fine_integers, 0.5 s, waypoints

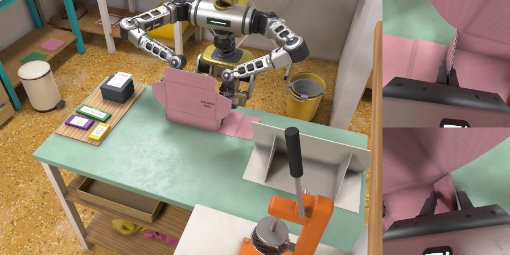R 475 -82 47, 44 3 -90, 1 -100 -2, 47. L 457 142 20, 50 1 -86, 1 -100 0, 2. Base. Camera 1539 475 1062, -66 -29 -69, -38 92 -2
47457,-8226,4728,-30324,-131,-7086,4654,45727,14196,1951,-30276,-153,-8149,222,0,0,0

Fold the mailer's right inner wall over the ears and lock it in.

47517,-9905,4185,-30557,-129,-7175,1222,45735,14211,600,-30338,-82,-7922,0,4,7,1
